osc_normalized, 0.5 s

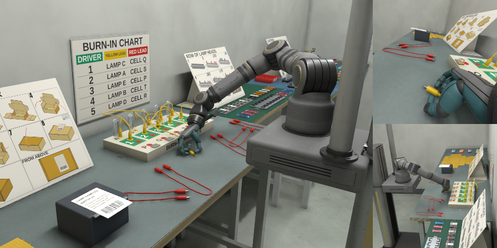R 411 84 -2, -47 26 -84, 49 87 0, 12, tips 14 22 90, 14 57 91, 5 37 62. Base. Camera -182 1059 499, 51 -80 -32, -84 -54 2

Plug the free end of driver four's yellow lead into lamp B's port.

[0.001, -0.001, 0.016, 0.000, 0.000, 0.000, 0.88, 0.002, 0.032, -0.002, 0.000, -0.028, 0.000, 0.000, 0.000, 0.000, 0.000, 0.000, 0.000]
